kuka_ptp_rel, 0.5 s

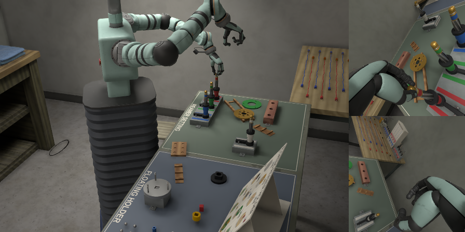R joints 83 90 -50 106 119 -100 70, 456 -334 1392, 0 0 -100, 100 0 0, 14, tips 14 21 91, 14 58 92, 5 36 62. L joints 67 51 -72 93 92 -52 18, 512 108 1080, -1 2 -100, -61 79 2, 6, tips 13 -30 104, 20 -48 105, 4 -49 105. Torso joints 427. Base. Camera -50 -1846 1952, 14 86 -49, 98 -18 -3

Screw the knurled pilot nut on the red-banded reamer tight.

R: PTP_REL {A1 -0.07, A2 0.20, A3 0.06, A4 0.13, A5 0.06, A6 0.10, A7 -0.07}
R: GRIP(14.5)
L: PTP_REL {A1 2.42, A2 -16.82, A3 9.00, A4 -34.76, A5 45.72, A6 -45.35, A7 -66.36}
L: GRIP(0.0)
L: SET_thumb({thumb_x -1.2, thumb_y 0.1, thumb_z -0.5})
